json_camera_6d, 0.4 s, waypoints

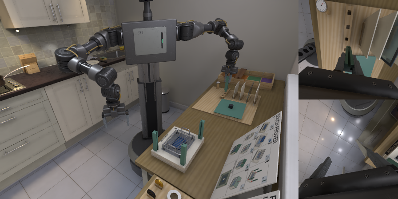R -179 140 886, 6 88 47, 99 -11 9, 110. L 647 -155 1306, 6 88 47, 71 30 -64, 20. Base. Camera 1413, -6 -88 -47
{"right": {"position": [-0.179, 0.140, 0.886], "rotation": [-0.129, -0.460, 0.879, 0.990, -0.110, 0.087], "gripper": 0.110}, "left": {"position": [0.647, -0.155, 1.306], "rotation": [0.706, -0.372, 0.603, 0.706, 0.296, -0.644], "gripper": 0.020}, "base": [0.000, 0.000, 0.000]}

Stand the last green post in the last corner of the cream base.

{"right": {"position": [-0.179, 0.140, 0.886], "rotation": [-0.128, -0.460, 0.879, 0.990, -0.111, 0.087], "gripper": 0.110}, "left": {"position": [0.560, -0.093, 1.190], "rotation": [0.900, -0.250, 0.358, 0.433, 0.401, -0.807], "gripper": 0.009}, "base": [0.000, 0.000, 0.000]}
